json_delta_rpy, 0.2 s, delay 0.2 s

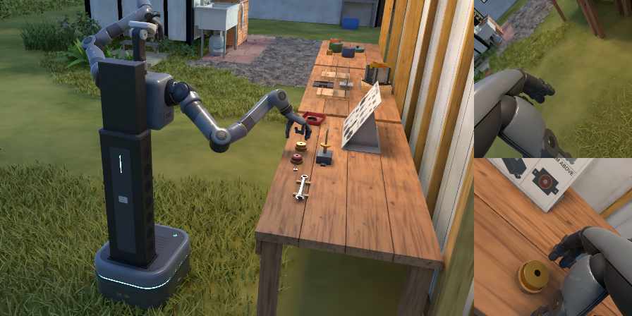R 232 -739 923, 0 -2 -100, 18 -98 2, 73, tips 16 2 124, 28 91 125, 6 91 124, -13 40 66. L 577 185 1253, 0 0 -100, -100 -1 0, 96, tips 17 13 122, 29 -106 123, 6 -107 125, -18 -107 121. Base. Camera -1837 -1078 1719, 87 27 -41, 31 -95 4

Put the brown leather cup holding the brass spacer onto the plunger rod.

{"right": {"position": {"x": 4.2, "y": -4.6, "z": -18.5}}}
